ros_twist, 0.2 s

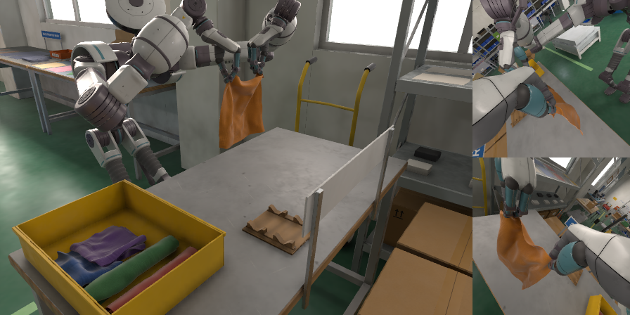R 664 -15 1211, 0 0 -100, 90 43 0, 0, tips 18 58 151, 27 68 156, 5 60 154. L 661 184 1212, 0 0 -100, 25 97 0, 0, tips 21 -53 154, 28 -70 155, 5 -62 154. Base. Camera 1463 -954 1465, -57 71 -42, 78 63 1

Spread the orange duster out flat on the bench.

right_twist: {linear: {x: -0.061, y: 0.000, z: -0.002}, angular: {x: 0.00, y: 0.00, z: 0.00}}
right_gripper: {position: 0.000}
right_thumb: {thumb_x: 0.000, thumb_y: 0.000, thumb_z: 0.000}
right_index: {index_x: 0.000, index_y: 0.000, index_z: 0.000}
right_middle: {middle_x: 0.000, middle_y: 0.000, middle_z: 0.000}
left_twist: {linear: {x: -0.058, y: -0.002, z: 0.000}, angular: {x: 0.00, y: 0.00, z: 0.00}}
left_gripper: {position: 0.000}
left_thumb: {thumb_x: 0.000, thumb_y: 0.000, thumb_z: 0.000}
left_index: {index_x: 0.000, index_y: 0.000, index_z: 0.000}
left_middle: {middle_x: 0.000, middle_y: 0.000, middle_z: 0.000}
cmd_vel: {linear: {x: 0.064, y: 0.000}, angular: {z: 0.00}}
